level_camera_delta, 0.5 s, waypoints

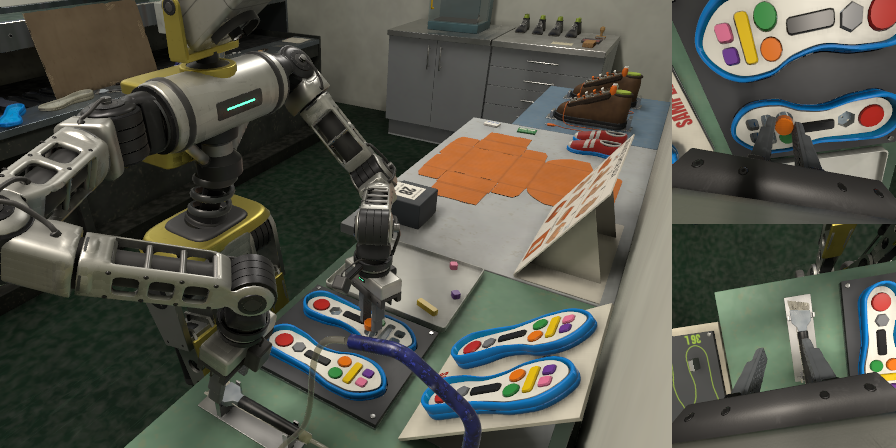R -163 585 536, -26 96 14, 48 0 88, 50. L 63 655 748, 1 100 0, -56 0 83, 24. Base. Camera 1512, 0 51 86, 100 1 0

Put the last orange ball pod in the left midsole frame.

R500500500500500501500 L501518501500500500494 B500500500
